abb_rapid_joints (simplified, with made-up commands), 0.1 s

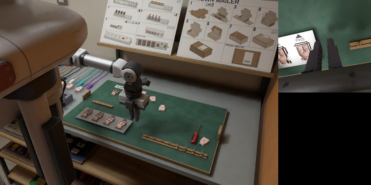R joints -47 93 94 134 94 85 93, 581 -119 875, 6 0 -100, 0 -100 0, 12. Torso joints 630. Base. Camera -130 -481 1505, 76 37 -54, 43 -90 0
MoveAbsJ [-46.6,93.0,93.6,133.6,93.7,85.2,92.8], v10, fine, tool0;
g_MoveTo 11.8;
Set_torso [630.3];
Set_base [0.0,0.0,0.0];

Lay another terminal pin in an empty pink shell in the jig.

MoveAbsJ [-33.9,92.4,93.7,128.5,92.8,85.5,85.3], v600, fine, tool0;
Set_base [-0.2,0.1,0.0];
